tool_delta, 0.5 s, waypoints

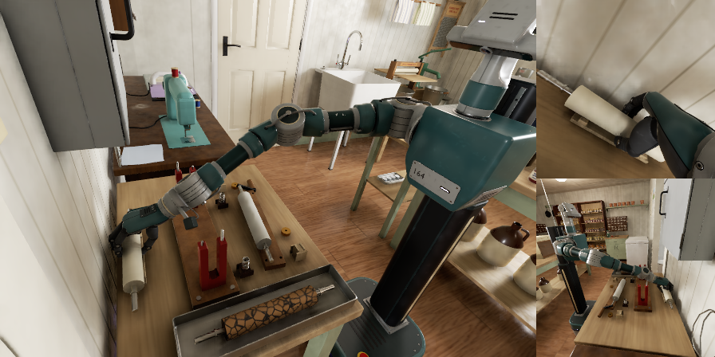R -292 565 474, -31 94 -14, -86 -34 -39, 37, tips 15 21 124, 24 73 125, 6 73 125, -10 41 57, -22 41 52. Base. Camera 1339, 6 55 84, 99 -10 0

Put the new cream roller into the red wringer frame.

R502502418508500500485t503537486i498479495m500481492r499501499l500501498 B500500500
